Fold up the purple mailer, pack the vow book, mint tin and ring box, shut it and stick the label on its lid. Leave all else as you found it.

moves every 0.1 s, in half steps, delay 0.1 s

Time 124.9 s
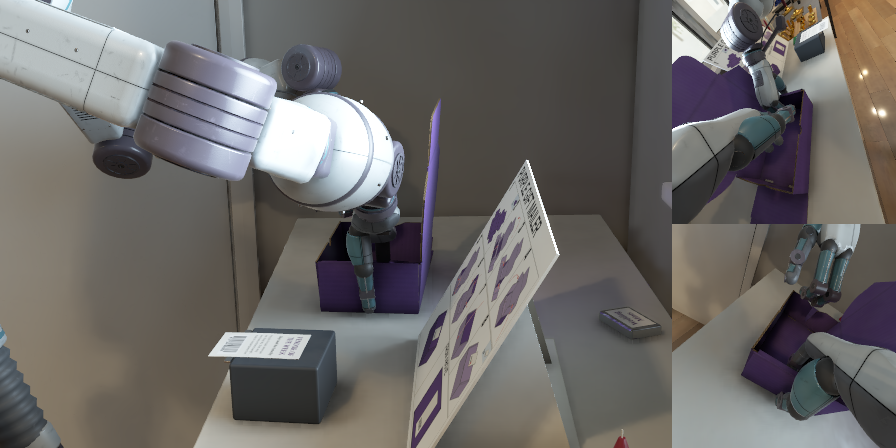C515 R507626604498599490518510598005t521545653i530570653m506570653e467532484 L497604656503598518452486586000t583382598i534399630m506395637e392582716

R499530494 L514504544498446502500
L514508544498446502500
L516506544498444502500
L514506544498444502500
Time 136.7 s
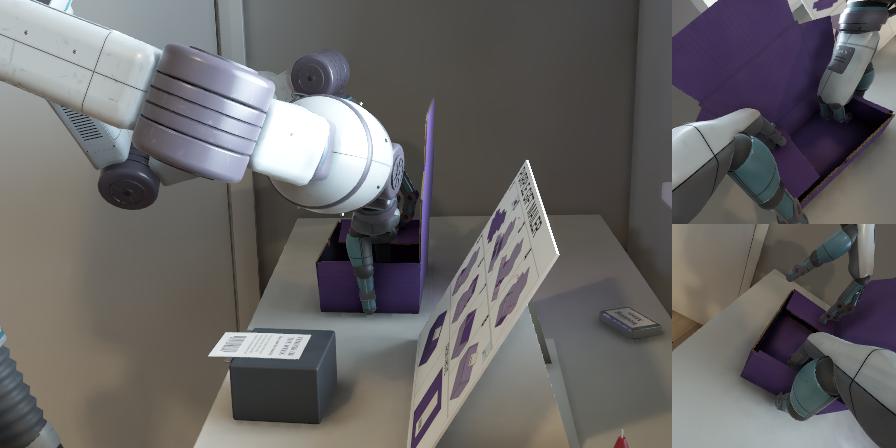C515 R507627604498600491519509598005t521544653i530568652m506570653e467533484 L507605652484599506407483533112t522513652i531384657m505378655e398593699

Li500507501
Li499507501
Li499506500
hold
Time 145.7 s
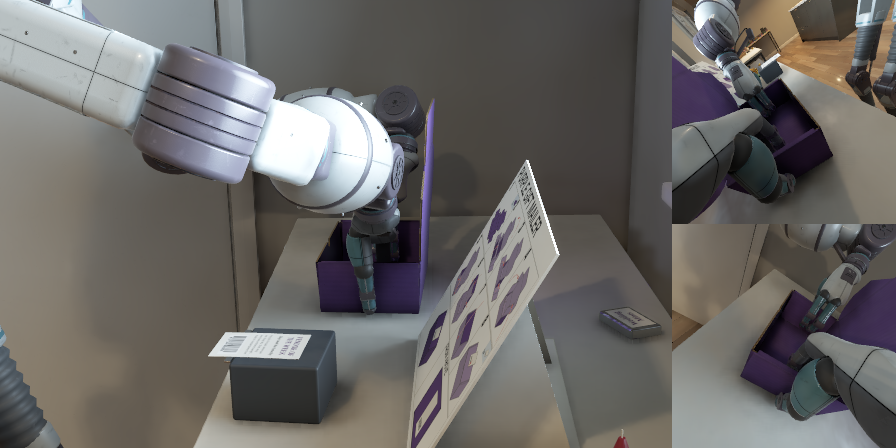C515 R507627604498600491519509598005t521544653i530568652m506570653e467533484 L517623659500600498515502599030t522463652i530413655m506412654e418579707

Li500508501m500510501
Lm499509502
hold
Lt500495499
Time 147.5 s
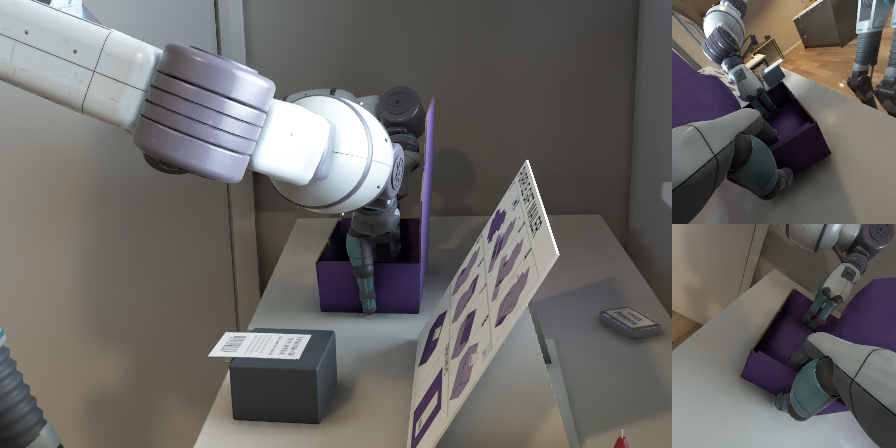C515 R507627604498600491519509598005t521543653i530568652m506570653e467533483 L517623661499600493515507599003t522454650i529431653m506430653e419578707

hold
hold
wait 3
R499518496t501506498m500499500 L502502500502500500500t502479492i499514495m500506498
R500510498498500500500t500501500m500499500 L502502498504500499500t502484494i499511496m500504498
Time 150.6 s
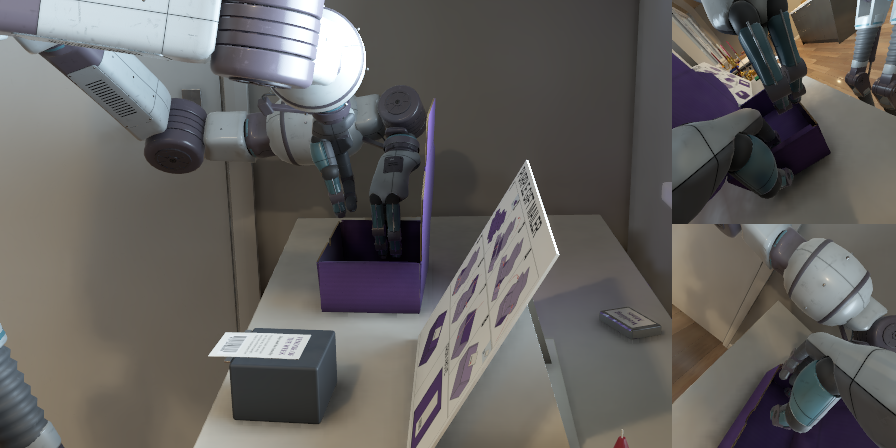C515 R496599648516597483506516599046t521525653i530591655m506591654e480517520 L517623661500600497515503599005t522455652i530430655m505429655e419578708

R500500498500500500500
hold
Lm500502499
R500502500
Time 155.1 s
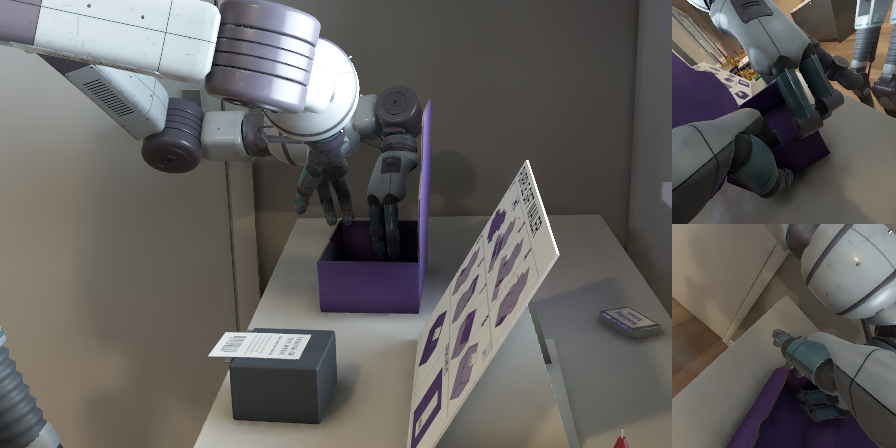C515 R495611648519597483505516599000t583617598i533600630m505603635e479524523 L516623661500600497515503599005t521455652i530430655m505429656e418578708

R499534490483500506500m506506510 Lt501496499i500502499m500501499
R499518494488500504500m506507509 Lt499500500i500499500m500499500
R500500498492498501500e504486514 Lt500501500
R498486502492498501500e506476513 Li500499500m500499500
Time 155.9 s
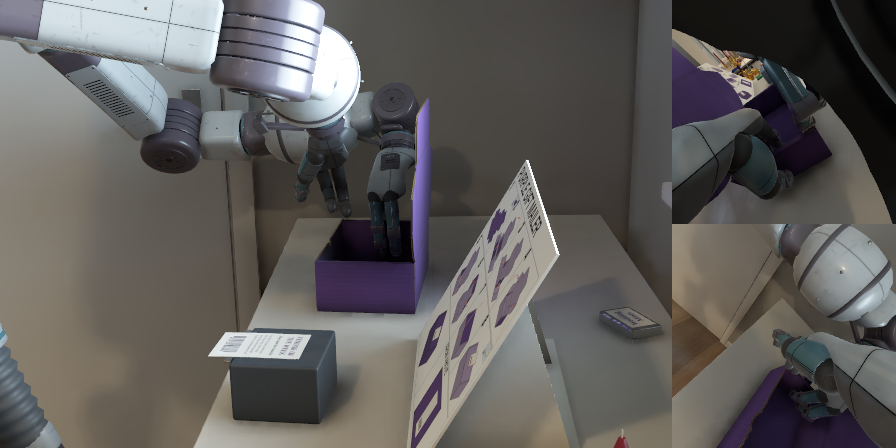C515 R495605648520597484505515599000t583617598i533600630m511609643e479520521 L517621661504600497513503599011t520458652i530427655m505426656e416578709

R476484443501510522500m497497496 L494454499498486472500i500493500m501493499
R474482427504510526500 L492438499500484468500t501504501e435508523
R476480417505508522500 L492436501498480470500t501501500m500500499
R481478410506506513500e478492400 L495446505497478476500t501500500
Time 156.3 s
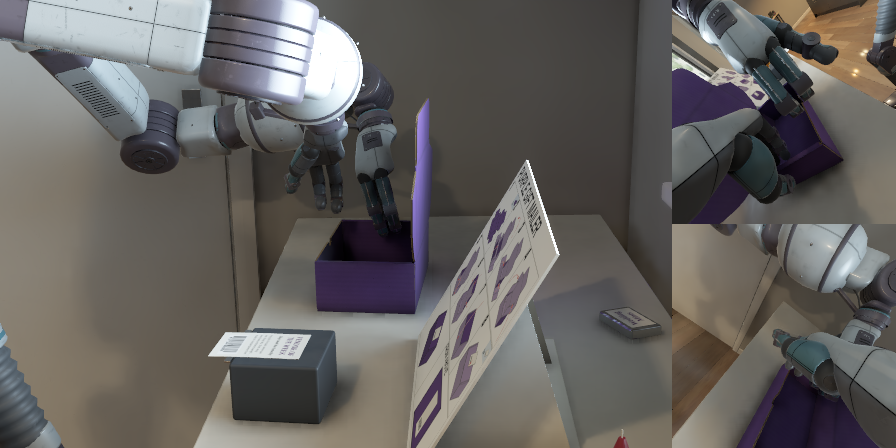C515 R489601635503599485509515598000t583617598i533600630m507605638e478519509 L517610661525597498502502600027t521466653i530419655m506418655e405579714

R489480407507504507500e471488395 L498464514494472487500
R495480406508504503500e465490394 L499484522492468497500
R495482404508504501500e461492394 L500498526490466501500
R495480406508502501500e455490397 L502496526490464503500
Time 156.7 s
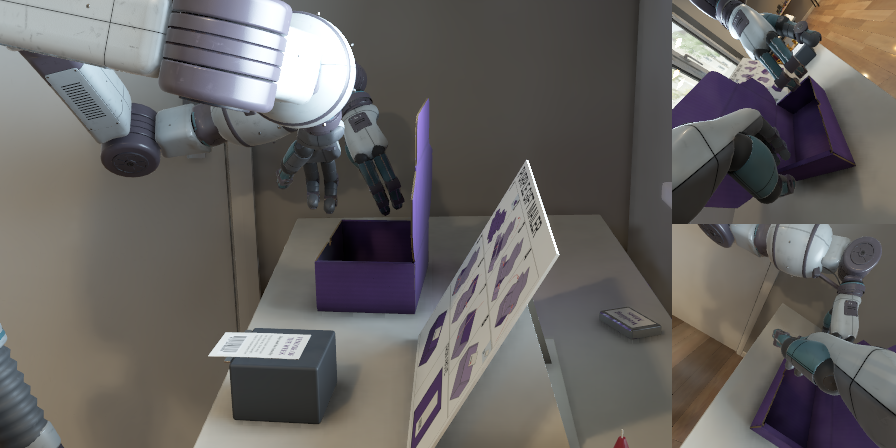C515 R487596616499600491512509599000t583617598i533600630m507605638e472517487 L516603665533595500481507598026t521466653i530419655m506419654e395581716

R495480406506500501500e450488402 L502496528492464503500
R495480406506502499500e446486407 L502496530492464501500
R495488404506502499500e443488409 L500504532492464501500
R495490404504500501500 L503506534492464503500
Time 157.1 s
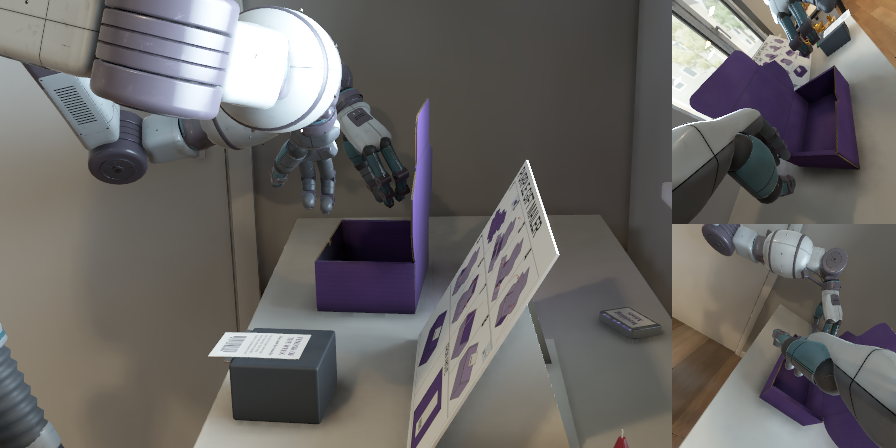C515 R486591595501600497513503599000t583617598i533600630m507605638e461515465 L517602671531595502455513588026t521466653i530419655m506419654e388584714

R497488406502498502500 L509504537494464501500
R497492406502498502500 L510510541496464501500
R497498406502498502500e434488431 L510514543498462498500
R497500404e435486436 L510514545498462498500
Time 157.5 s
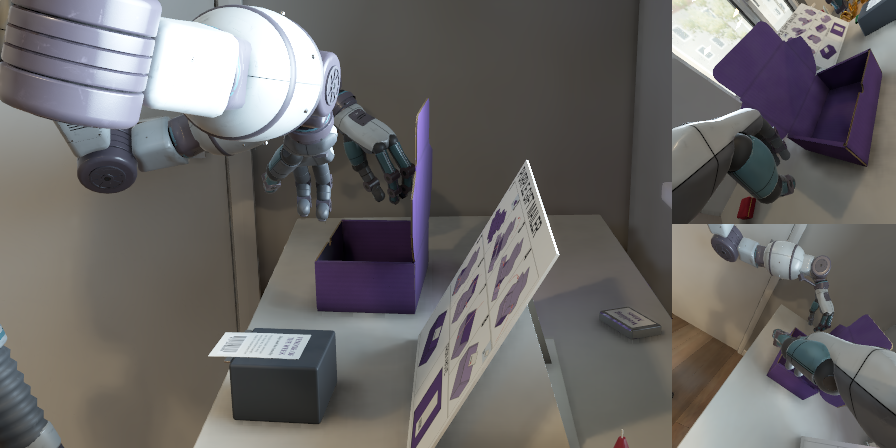C515 R485589575500600500512500599000t583617598i533600630m507605638e447513447 L519603680529596505433516572026t521466653i530419655m506419654e383587711

R499500403498496500500e435488442 L512516545498464498500
R499502405498496502500e436490448 L512518545498464498500
R499502407498496502500 L514516544500462498500
R499502405498496502500 L514516544500462498500e500528458
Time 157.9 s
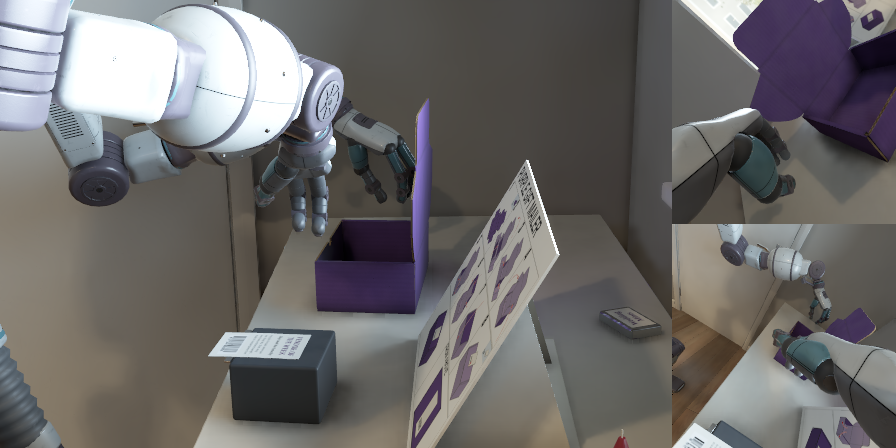C515 R484589554500600500509500600000t583617598i533600630m507605638e433510433 L521606690527596510416519550026t521466653i530419655m506419654e380592706

R497502404500496500500 L518514544498464500500e510528456
R499502403500496500500 L524510541498464500500
R497504406498496502500 L534508538496462501500
R499504407498496502500 L543508534496462503500
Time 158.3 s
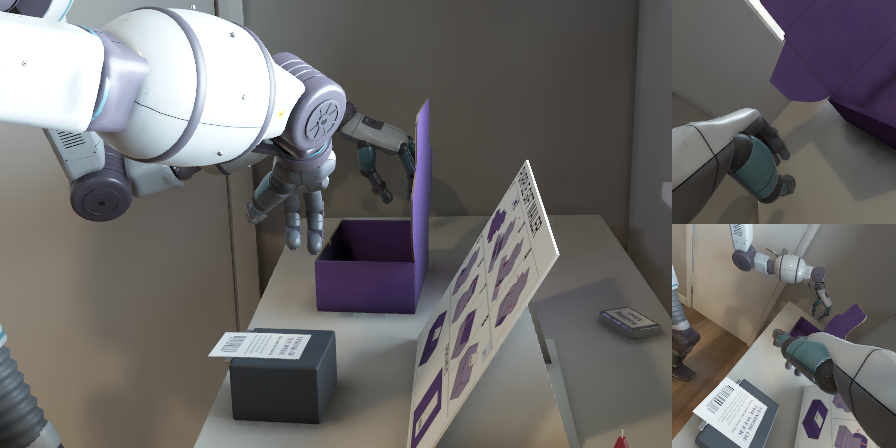C515 R484589534501600501506499600000t583617598i533600630m507605638e417509424 L525608700524596515405520525026t521466653i530419655m506419654e382598697

R501506407498496500500e446490475 L562498528495464505500
R501510405498496500500e451488479 L581492519493466507500
R501518407e455494482 L596486511491466509500
R501528409e460500485 L606482507489466510500
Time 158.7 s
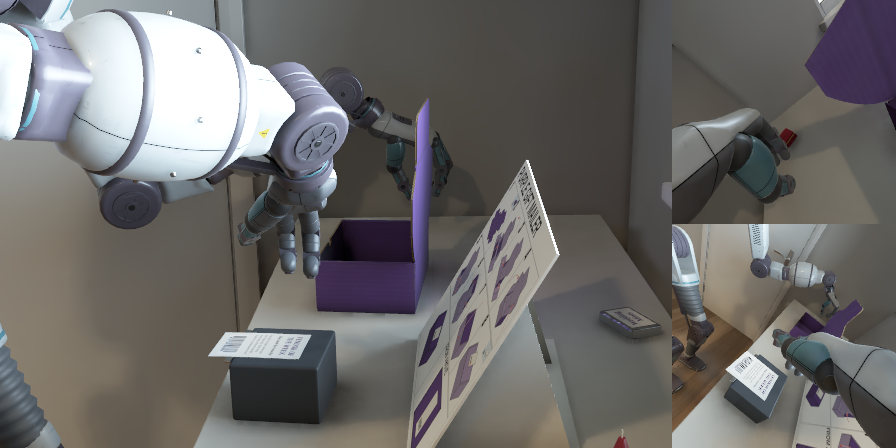C515 R484590513501600500503500600000t583617598i533600630m507605638e405507418 L539608705516598514401516498026t521466653i530419655m506419654e397600688

R504534411e466502489 L614478504487468510500
R506538412 L614478504487468510500
R507542418498498500500 L612480504489468510500
R508540424 L608478505489468510500
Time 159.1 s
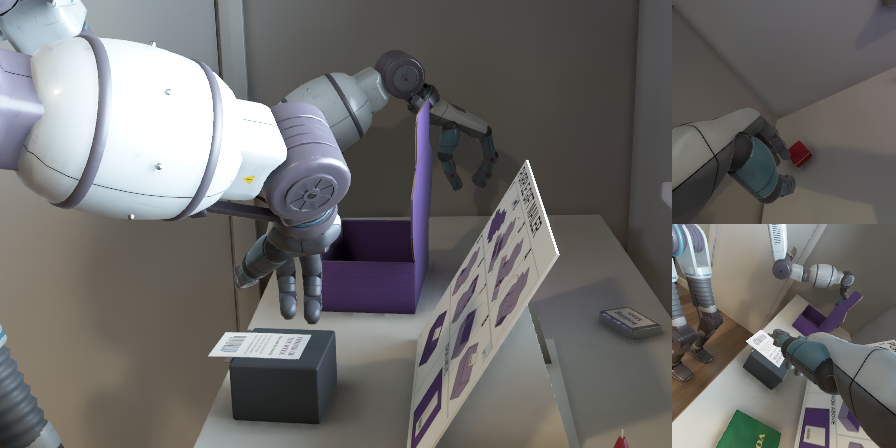C515 R485598494500600500503500600000t583617598i533600630m507605638e397508415 L562604707505600506404507472026t521466653i530419655m506419654e426592680

R506532439 L589480504491474507500
R502522457 L563486501495482505500
R501512478 L535494501498490502500
L512496500
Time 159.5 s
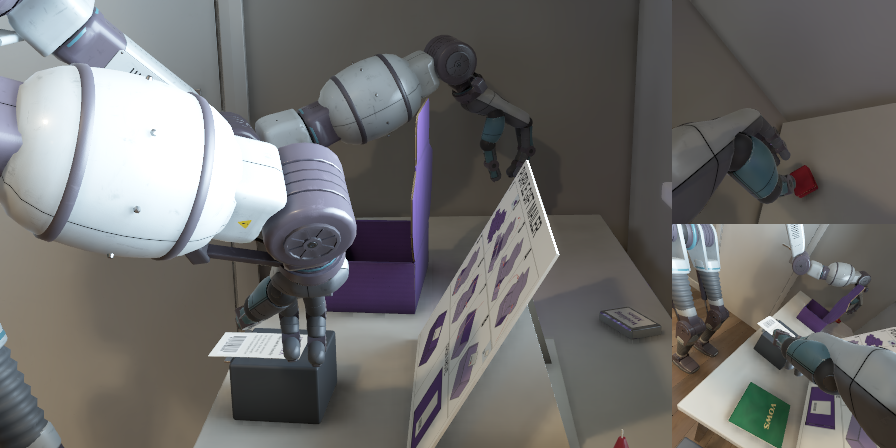C515 R486604482500600500502500600000t583617598i533600630m507605638e394510415 L579601707499600500410499456026t521465653i530419655m506419654e448579674

hold
hold
hold
R500500500
hold
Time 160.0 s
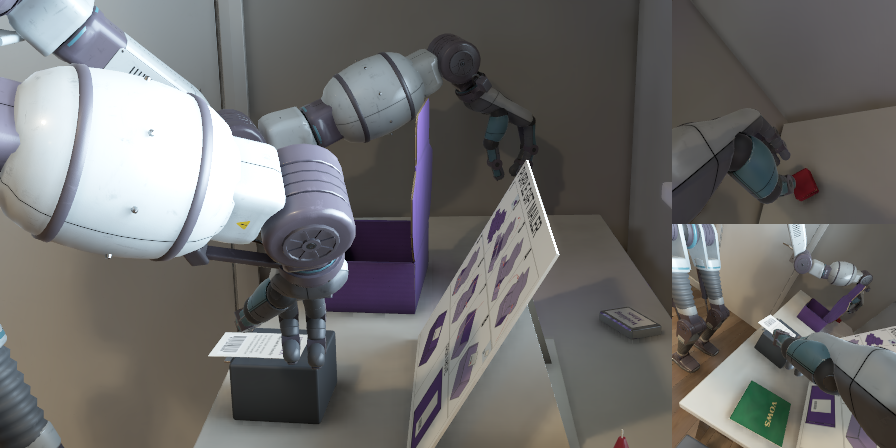C515 R486604482500600500502500600000t583617598i533600630m507605638e394510415 L579601707499600500411500455026t521466653i530419655m506419654e449578673

R500498500 L502500500
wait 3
Rt501500501i500500502
Rt511484511i499504510m500502502
Rt512447534i498514521m500507507
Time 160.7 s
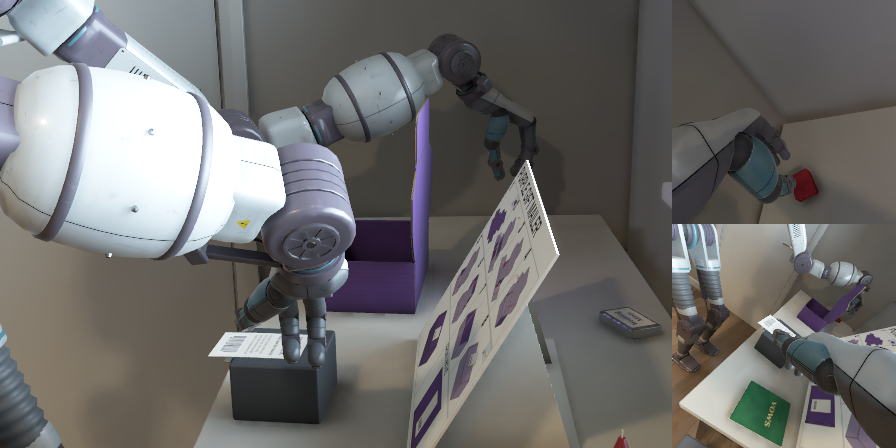C515 R486604482500600500502500600000t584617598i533601630m507605638e394510415 L580601707499600500411500455026t521466653i530419655m506419654e449578673

Rt485411551i497524521m499513512
Rt436392542i498520512m499520513
Rt435420521i499508503m499513508
Rt455457502i499504499m500507503
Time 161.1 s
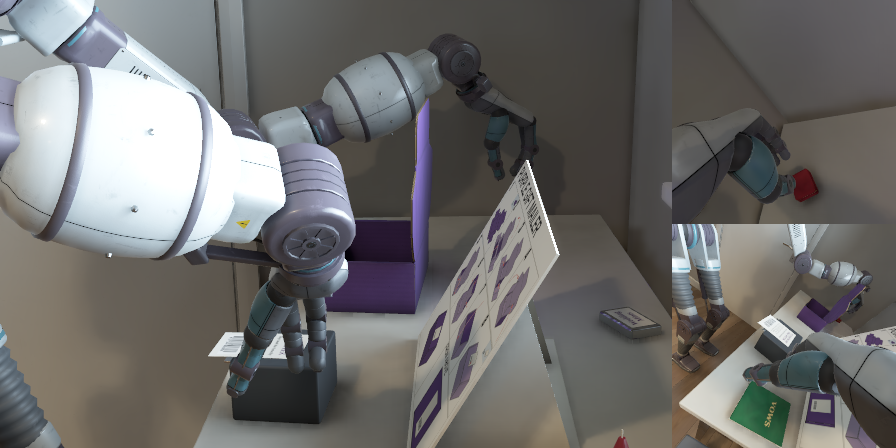C515 R486604482501600500502500600071t573532651i530626654m506620651e394510415 L580601707499600500411500455026t521466653i530419655m506419654e449578673

Rt484482496i500503499m500504501
Rt489493498
Ri500501500
hold
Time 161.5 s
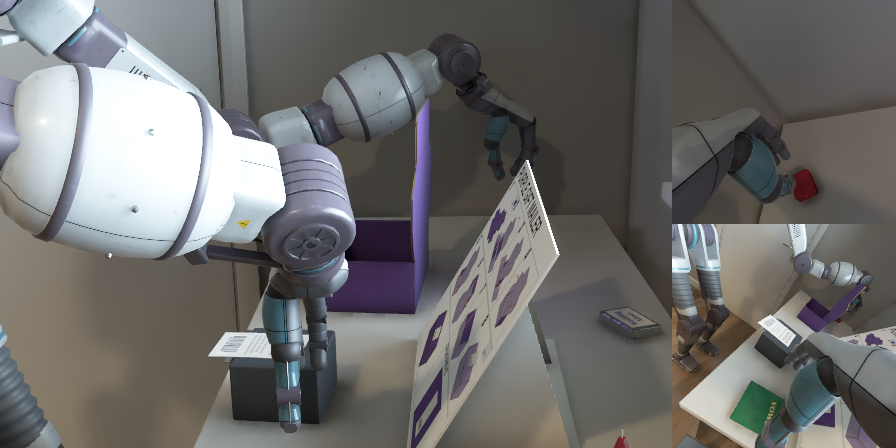C515 R486604482500600500502500600119t526487652i530629653m506629654e394510415 L580601707499600500411500455026t521466653i530419655m506419654e449578673

hold
hold
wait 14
R500520498500502500500t500507501i500493501m500496500
R500542498t500509501i500491501m500493500e511508505
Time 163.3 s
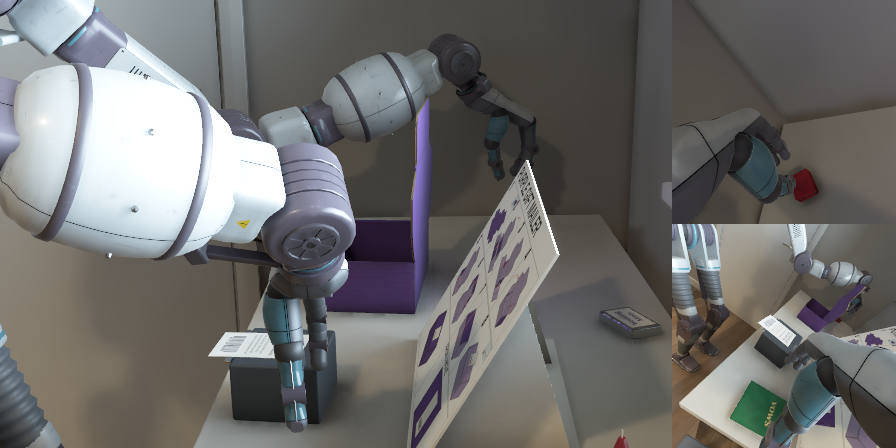C515 R486604482500600500502500600119t521486652i530630653m506630654e394510415 L580601707499600500411500455026t521466653i530419655m506419654e449578673

R500556498t500508501i500492501m500490500e515512506
R502556498500502500500t500506500i500494500m500494500e515516506
R499560496m500494500e513520506
R502556498500502500500t500504500i500498500m500499500
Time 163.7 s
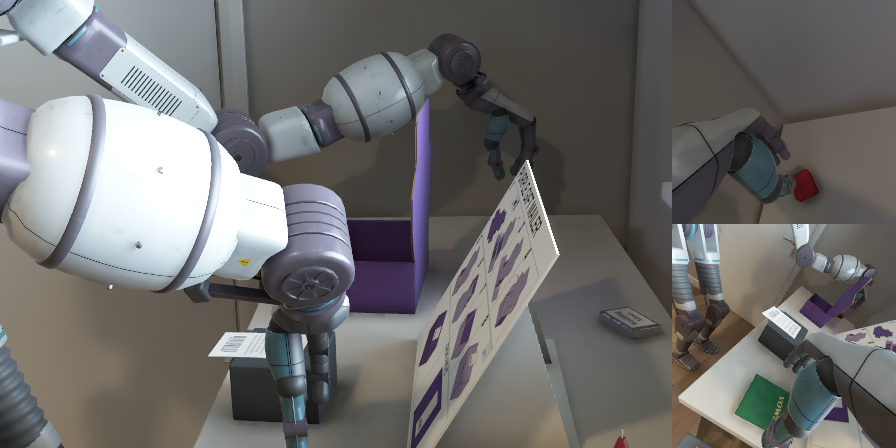C515 R486615482500600500503500600103t522496653i530619655m506621654e397512416 L580601707499600500411500455026t521466653i530419655m506419654e449578673

R500544498t500501500m500498500
R500534498
R500526498
R500520500
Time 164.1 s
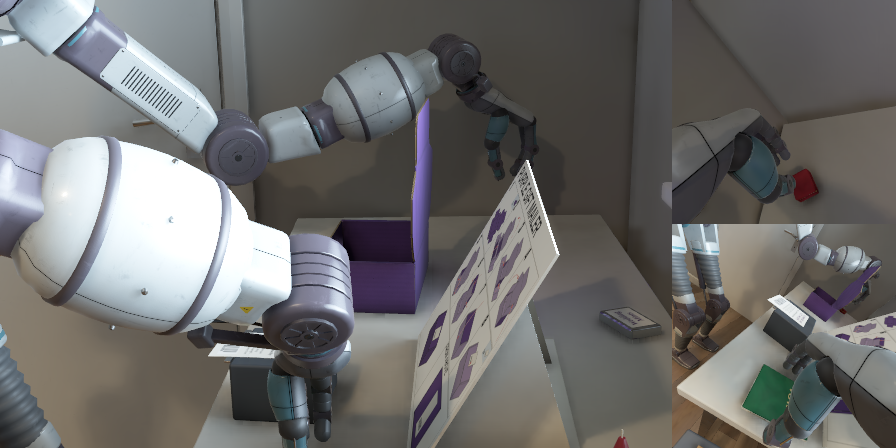C515 R486625481500600500504500600098t522499653i530618655m506618654e400516417 L580601707499600500411500455026t521466653i530419655m506419654e449578673

hold
hold
R500502500500502500500
hold
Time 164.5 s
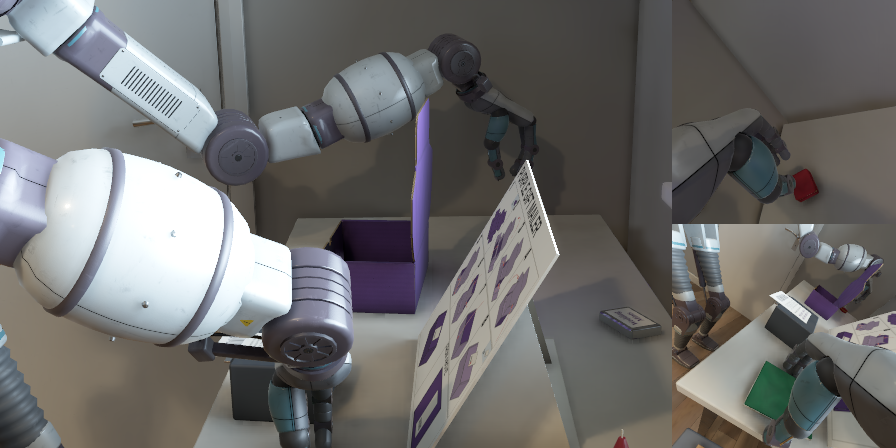C515 R486627481500600500504500600098t522499653i530617655m506618654e400518418 L579601707499600500411500455026t521466653i530419655m506419654e449578673

Rt500502500i500498500m500497501
R500502500t500506500i500495500m500494501
Rt500509500i500492500m500491500
Rt499511500i500490500m500488500
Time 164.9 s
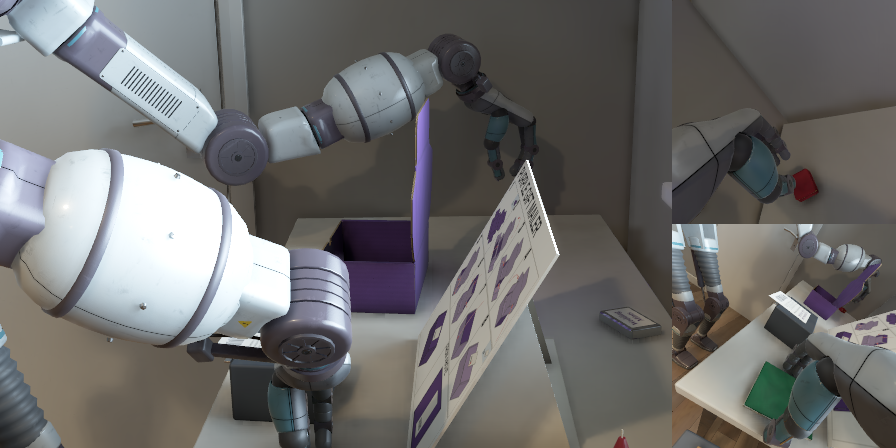C515 R486627481500600501505499600094t522501653i530615655m506616654e400518418 L579601707499600500411500455026t521466653i530419655m506419654e449578673

Rt499505500i500495500m500490500
Rt500501500i500499500m500500501
Rt500506500i500497500m500499500
Rt501512500i500494500m500498500
Rt501516500i500491500m500496500
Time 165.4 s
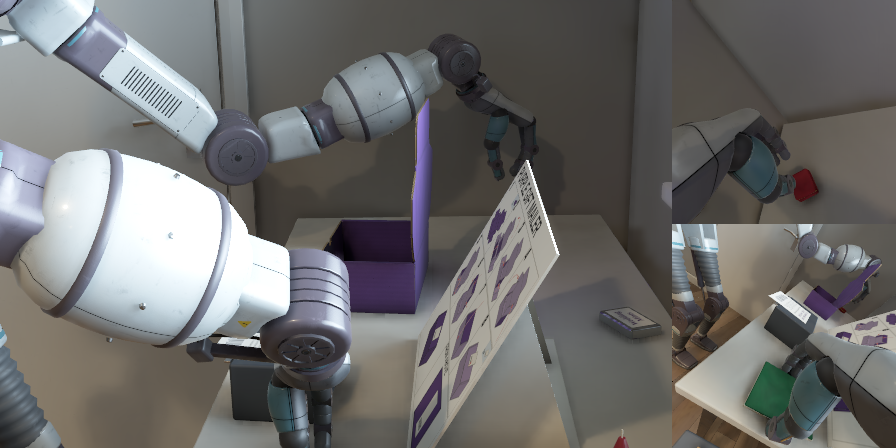C515 R486627481500600501505499600082t521507653i530609654m506610654e400518417 L579601707499600500411500455026t521466653i530419655m506419654e449578673

Rm500495500
R500500498t501515500i500489500m500493500
R500486498
R500466500
R502436502i500490500
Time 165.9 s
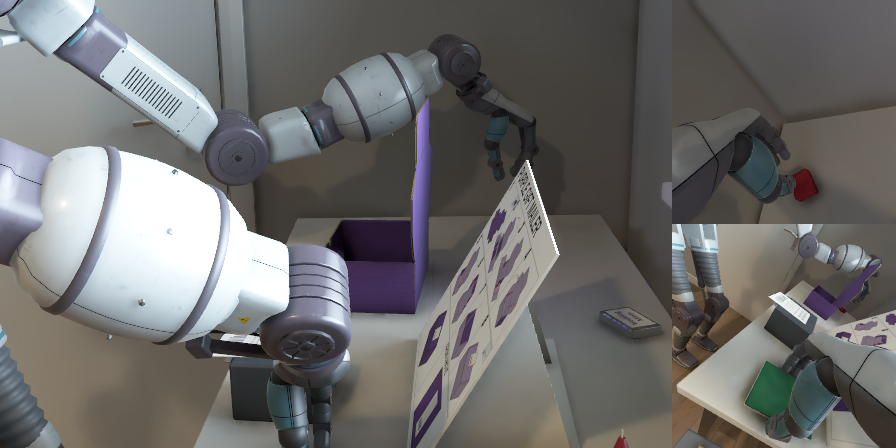C515 R486625481500600500505500600080t522508653i530608655m506609655e399517417 L580601707499600500411499455026t521466653i530419655m506419654e449578673

R501416508e484464490
R503420538500500498500
R506436572502500498500
R507456596502500498500
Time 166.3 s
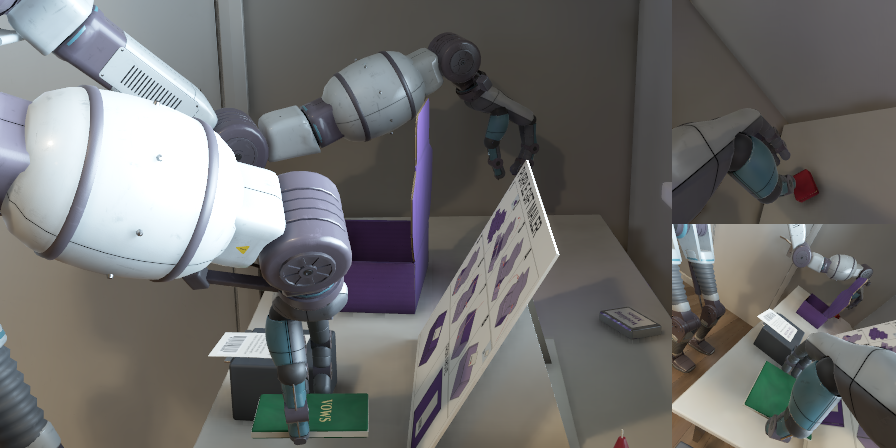C515 R487609486501600500505500600080t522508653i530608655m506609655e396511415 L579600707500600500411500455026t521466653i530419655m506419654e449577673

R510462602502500498500e536496511
R509468604502500498500e542496514
R507470606502500498500e547500518
R505476606502502498500e551504521
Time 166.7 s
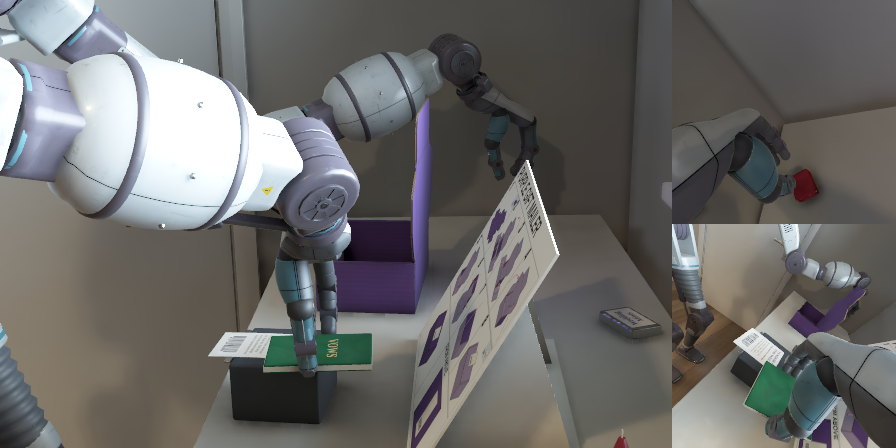C515 R488601509503600501505499600080t522508653i530608655m506609655e403510418 L580601707499600500411500455026t521466653i530419655m506419654e449577673

R507476608504502497500e554502523
R505480608504502497500e558502528
R507480608e563502532
R507484608e570504539 L500500500
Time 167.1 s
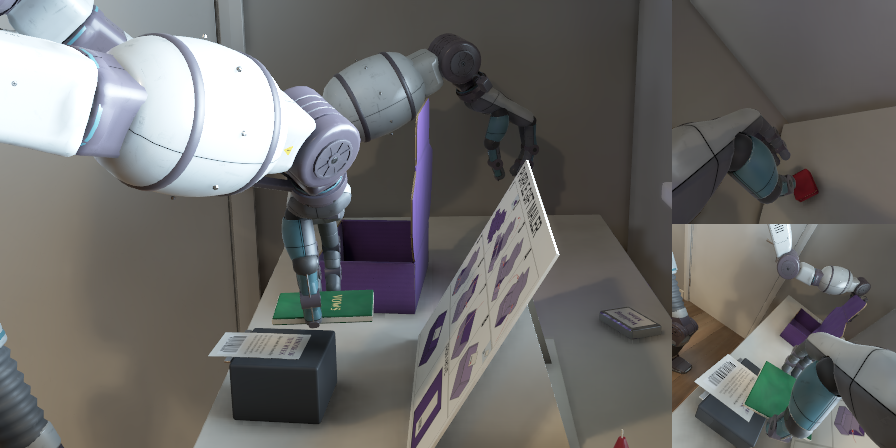C515 R490596532504600502507498600080t522508653i530608655m506609655e416511423 L580601707499600500411500455026t521466653i530419655m506419654e449577673

R507488608500502500500e573506544
R509488610e574504550
R509492610502504500500e575504556
R511496609e575506562
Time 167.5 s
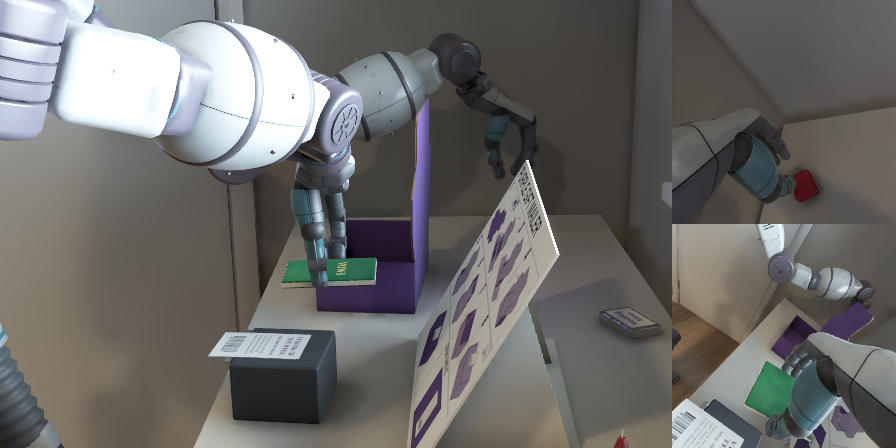C515 R491594555504600501508498600080t522508653i530608655m506609655e432512433 L580601707500600500411500455026t521466653i530419655m506419654e449577673

R515498609502502500500e576508566
R517498609500504500500e575508572
R517500607e571510577
R521502608500502500500e568510583
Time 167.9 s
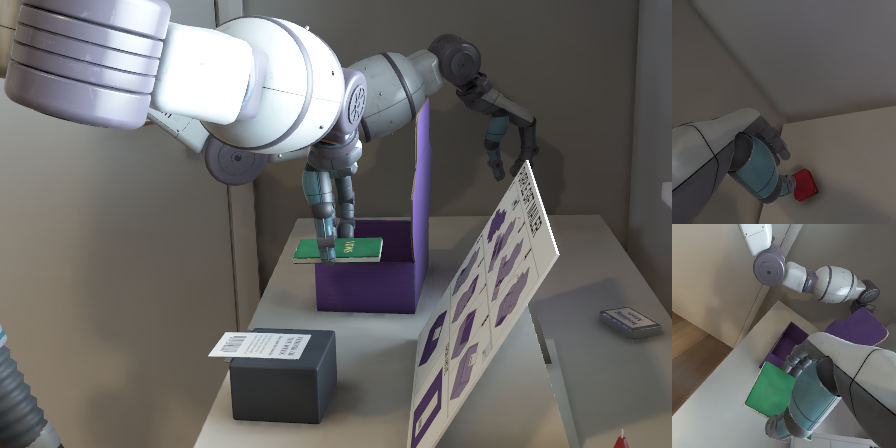C515 R494594579503600501511499599080t522508653i530608655m506609655e449513448 L579601707499600500411499455026t521466653i530419655m506419654e449578673

R523504608500504500500e563512586
R523506606500504500500e557514589
R527508605500504502500e553514591
R529512605e550516596
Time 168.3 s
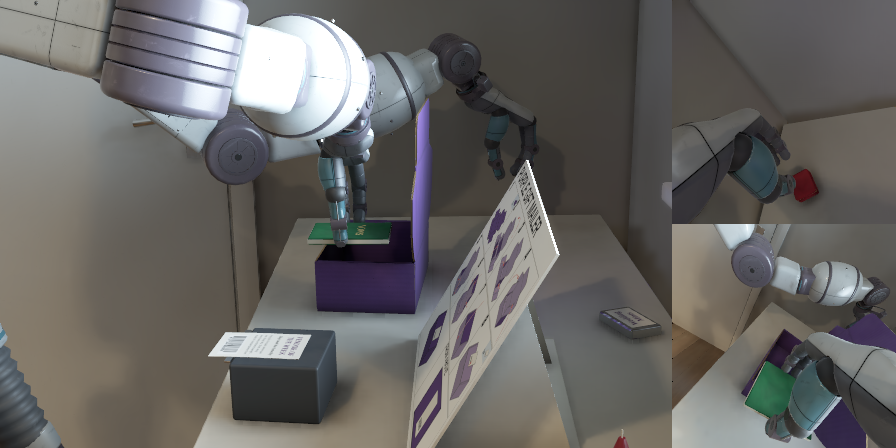C515 R499595602502600500513500599080t522508653i530608655m506609655e463515468 L580601707499600500411500455026t521466653i530419655m506419654e449577673

R531514605500504500500e544516597
R530520597500504500500e535518594
R526526585e526522583
R515536550500502500500e511526553
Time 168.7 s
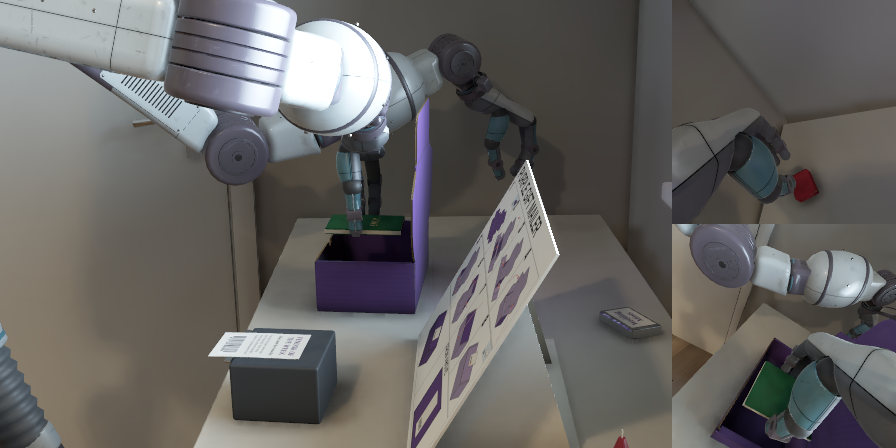C515 R505598624500600499516501599080t522508653i530608655m506609655e473519489 L580601707499600500411500455026t521466653i530419655m506419654e449578673

R504538516e501524520
R501524496e496514501
Re497506496
hold
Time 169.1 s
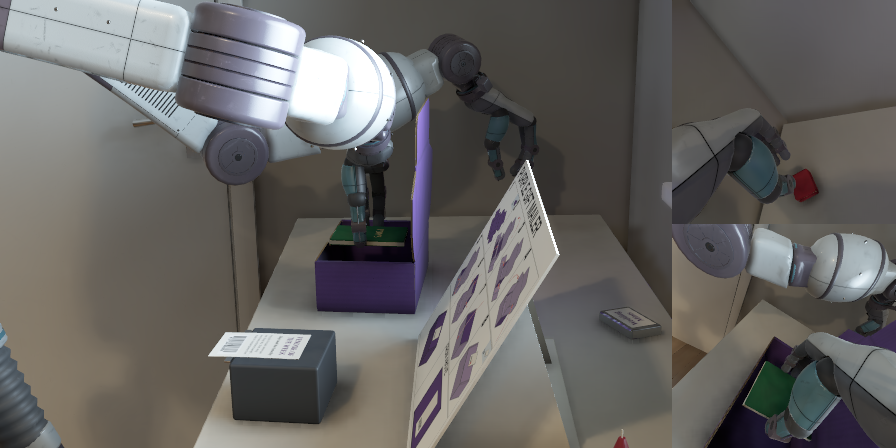C515 R506604628500600499516501599080t522508653i530608655m506609655e474523497 L580601707499600500411500455026t521466653i530419655m506419654e449578673

hold
R512518498
R522536495
R515552494500502500500
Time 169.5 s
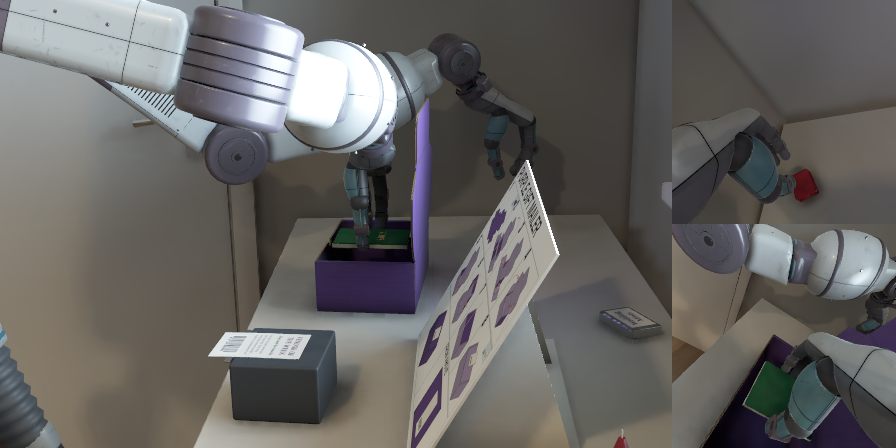C515 R508607628500600499516501599080t522508653i530608655m506609655e474524497 L579601708500600500411500455026t521466653i530419655m506419654e449577673

R508558497e495530509
R502562500e493530511
R500558500e493530511
R500542500e493524507
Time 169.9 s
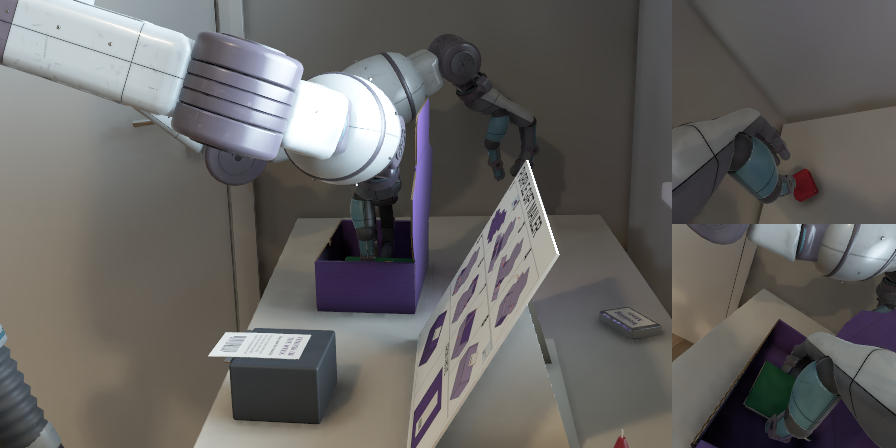C515 R509619628500600499517501599080t522508653i530608655m506609655e473531499 L580601707499600500411500455026t521466653i530419655m506419654e449578673

R498528500e497516505
R500518500e498508502
R500518500
R500510500
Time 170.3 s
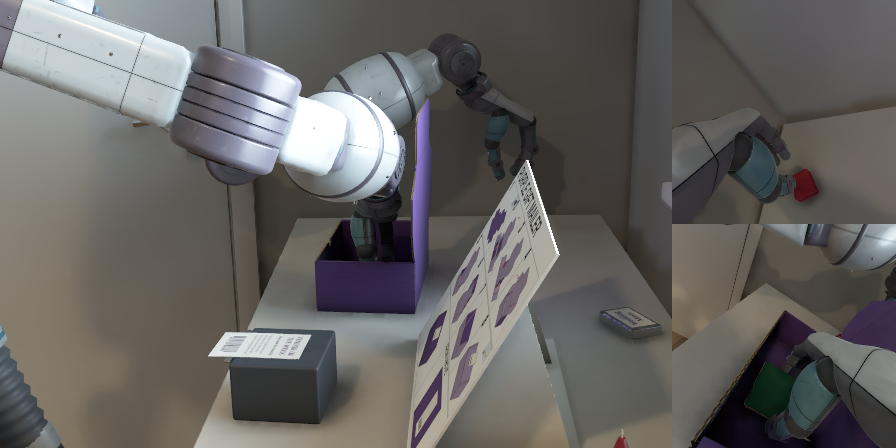C515 R509626628500600500517500598080t522508653i530608655m506609655e472535500 L580601707499600500411500455026t521466653i530419655m506419654e449578673

Rt500516499m500495499
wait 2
Rt500508500i500495500m500497500
Rt501500500i500499500m500500501
Rt500499500i500501500
Rm500501500
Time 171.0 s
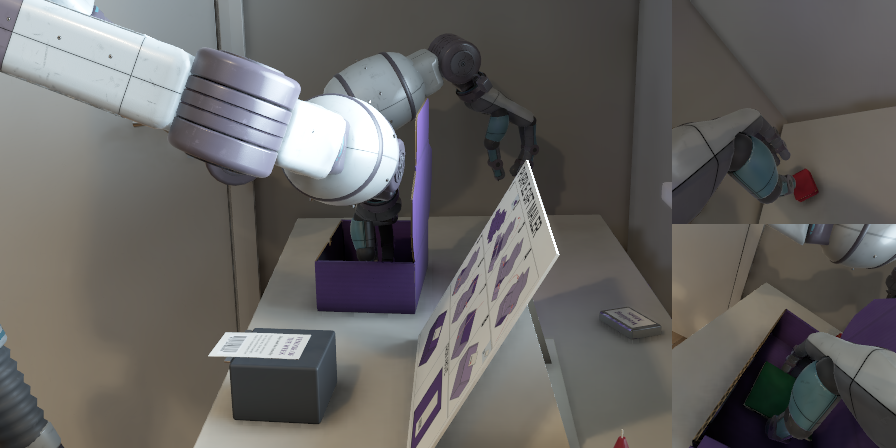C515 R509626628500600500517500598082t522506653i530608655m506609654e472535500 L579601707499600500411500455026t521466653i530419655m506419654e449578673

Rt500500501i500501500
Rt500499500i500502500m500502500
Rt500495500i500506500m500506500
Rt500494500i500506500m500509500
Rm500509500
Rt499498500m500507500
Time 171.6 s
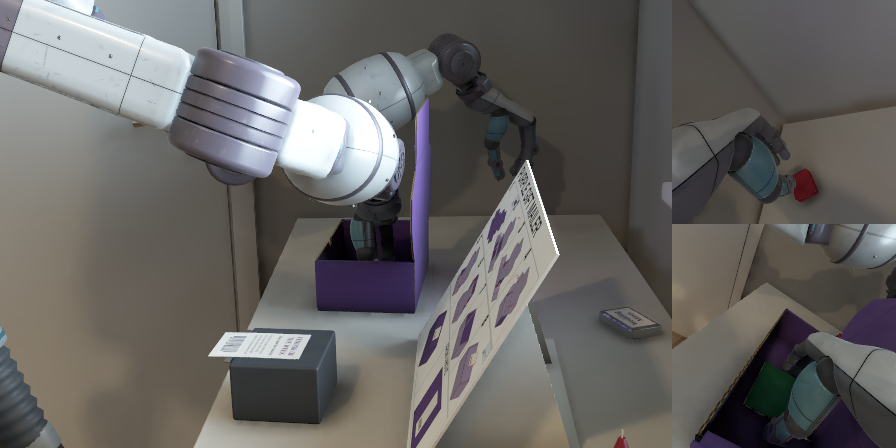C515 R509626628500600500517500598095t522500653i530615655m506616654e472535500 L579601707499600500411500455026t521466653i530419655m506419654e449578673

R500494500
R500484500t500501500
R498464502m500498500
R492444503m500496500
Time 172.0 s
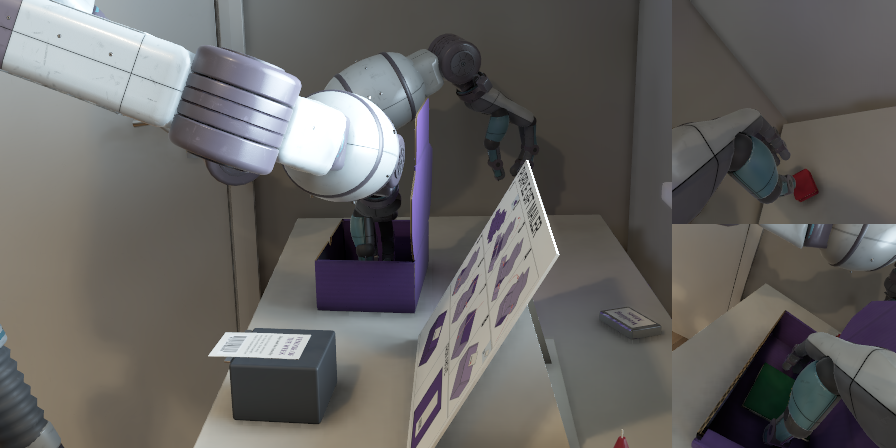C515 R509624628500600500517500598098t521500653i530615655m506621654e472535500 L580601707499600500411500455026t521466653i530419655m506419654e449578673

R484428502m500496500e508458485
R478422503m500497500e508452483
R474422504e508454485
R473424506e506458487
